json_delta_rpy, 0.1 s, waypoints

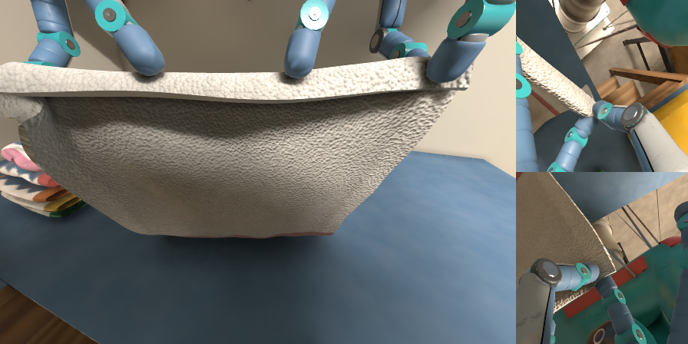R 283 -77 256, -43 -6 -90, -89 -12 43, 0, tips 0 -13 121, 76 0 121, 0 0 123, -76 0 122. L 251 158 254, -44 -6 -90, -89 -11 44, 0, tips 0 -2 121, 84 0 118, 0 -14 121, -84 0 118. Base. Head 6 31. Camera 166 9 252, 85 9 -52, 10 -99 0

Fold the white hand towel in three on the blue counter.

{"right": {"position": {"x": -9.9, "y": -1.0, "z": -50.0}, "rotation": {"roll": 0.3, "pitch": -2.9, "yaw": -0.2}, "thumb": {"thumb_x": 0.0, "thumb_y": 21.7, "thumb_z": -15.3}, "index": {"index_x": 0.4, "index_y": 0.0, "index_z": -0.4}, "middle": {"middle_x": 0.0, "middle_y": -35.0, "middle_z": -35.0}, "ring": {"ring_x": 0.2, "ring_y": 0.0, "ring_z": -0.1}}, "left": {"position": {"x": -9.9, "y": -1.0, "z": -50.0}, "rotation": {"roll": 0.3, "pitch": -3.1, "yaw": 0.0}, "thumb": {"thumb_x": 0.0, "thumb_y": -21.8, "thumb_z": -18.9}, "index": {"index_x": -0.3, "index_y": 0.0, "index_z": 0.5}, "middle": {"middle_x": 0.0, "middle_y": 32.2, "middle_z": -24.6}, "ring": {"ring_x": 0.2, "ring_y": 0.0, "ring_z": 0.4}}, "head": {"pan": 0.4, "tilt": 0.0}}
